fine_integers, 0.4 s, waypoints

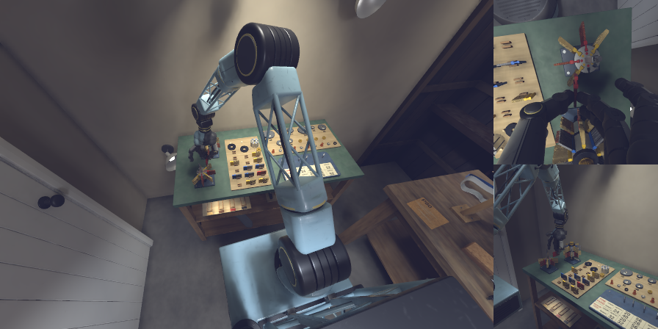R 702 228 149, -9 12 -99, 29 95 9, 0, tips 0 -13 176, 30 79 178, 0 9 177, -30 19 178. Camera 13 184 904, 60 -16 -79, -26 -97 0
70180,22796,14918,-4443,-30010,-1666,0,0,-1337,17647,3034,7880,17796,0,949,17736,-3034,1868,17771

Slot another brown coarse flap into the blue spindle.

70019,26848,14367,-1397,-30207,-1579,25,0,-504,17343,3034,7947,17812,0,-349,17137,-3034,1908,17793
